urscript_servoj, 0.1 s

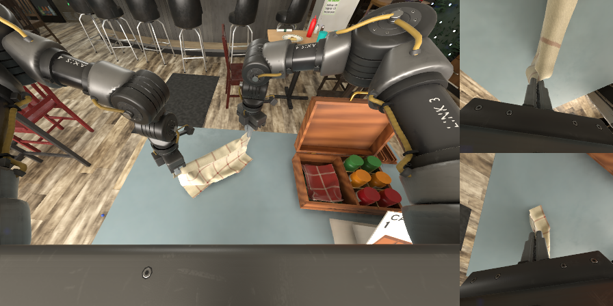R joints 104 7 -113 85 -70 16 42, 558 -77 194, 0 0 -100, -80 -59 0, 2. L joints 108 24 -112 132 -71 6 142, 386 186 193, -4 6 -100, -80 -60 0, 3. Torso joints 777. Base. Head 0 54. Camera 123 0 662, 58 0 -81, 0 -100 0
servoj([1.8230, 0.1162, -1.9734, 1.4768, -1.2195, 0.2838, 0.7244]) # right
rq_move(249) # right
servoj([1.8930, 0.4213, -1.9618, 2.3091, -1.2321, 0.1035, 2.4770]) # left
rq_move(248) # left
set_torso([0.777])
set_base([0.000, 0.000, 0.0000])
set_head([-0.0014, 0.9499])

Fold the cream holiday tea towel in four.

servoj([1.8731, 0.1604, -1.9499, 1.5650, -1.2417, 0.3046, 0.7619]) # right
rq_move(255) # right
servoj([1.9452, 0.3899, -1.9124, 2.3701, -1.2317, 0.1707, 2.5757]) # left
rq_move(245) # left
set_base([0.000, 0.000, -0.0001])
